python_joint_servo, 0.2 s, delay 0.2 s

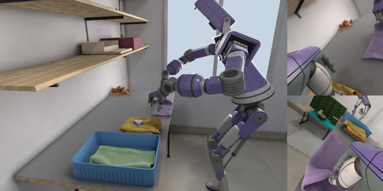R joints 94 46 -105 82 133 -40 -85, 472 -133 45, 0 13 -99, 3 99 13, 0, tips 17 39 123, 17 56 124, 7 44 63, -10 43 56. L joints 46 71 -38 107 84 -35 -20, 489 271 144, 16 -13 -98, -76 62 -21, 31, tips 15 -15 124, 15 -79 125, 7 -43 74, -10 -40 66. Torso joints 454. Base. Camera 320 1302 569, 21 -92 -32, -98 -21 -3
right.servo_j([1.643, 0.811, -1.837, 1.434, 2.321, -0.701, -1.477])
right.gripper.move(0.000)
right.move_thumb(0.017, 0.039, 0.123)
right.move_index(0.017, 0.056, 0.124)
right.move_middle(0.007, 0.044, 0.063)
right.move_ring(-0.010, 0.043, 0.056)
left.servo_j([0.806, 1.245, -0.659, 1.868, 1.473, -0.610, -0.348])
left.gripper.move(0.031)
left.move_thumb(0.015, -0.015, 0.124)
left.move_index(0.015, -0.079, 0.125)
left.move_middle(0.007, -0.043, 0.074)
left.move_ring(-0.010, -0.040, 0.066)
torso.move(0.454)
base.move(0.000, 0.000, 0.000)

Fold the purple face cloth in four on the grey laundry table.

right.servo_j([1.709, 0.817, -1.845, 1.513, 2.283, -0.695, -1.366])
right.move_thumb(0.018, 0.055, 0.117)
right.move_index(0.019, 0.039, 0.117)
right.move_middle(0.007, 0.044, 0.064)
right.move_ring(-0.010, 0.043, 0.055)
left.move_index(0.015, -0.078, 0.125)
left.move_ring(-0.010, -0.041, 0.065)
